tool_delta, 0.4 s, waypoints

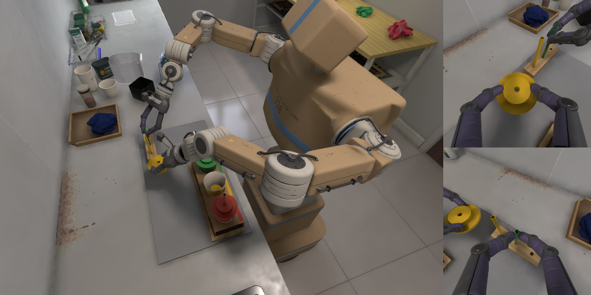R -280 649 617, -47 71 -53, -76 0 65, 3, tips 0 -11 146, 0 8 147. L -214 667 489, -64 70 31, 44 0 90, 45, tips 0 31 146, 0 -31 147. Base. Camera 1614, 0 77 64, 100 0 0

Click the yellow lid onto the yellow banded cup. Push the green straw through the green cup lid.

R500499500500500500497t500504499i500495498 L466507405500500500485t500495499i500508499
